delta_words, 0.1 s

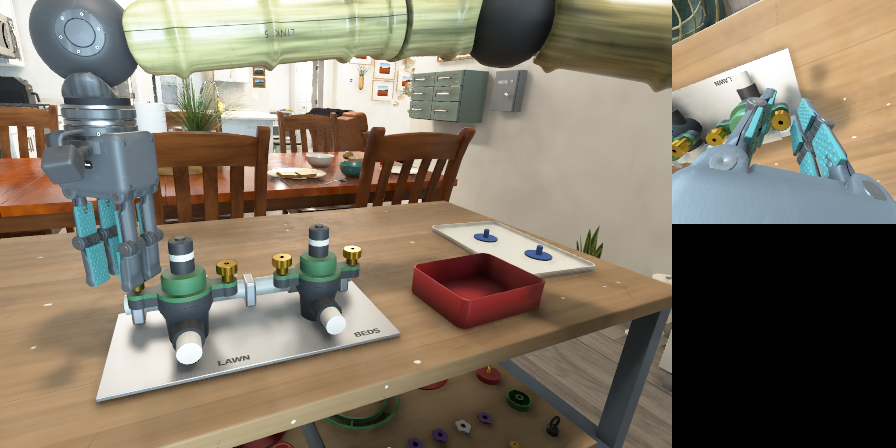R -233 184 389, 0 100 0, -97 0 23, 31. Camera 1105, 1 31 95, 100 -4 0

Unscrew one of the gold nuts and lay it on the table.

R left 6 away 3 cw 27
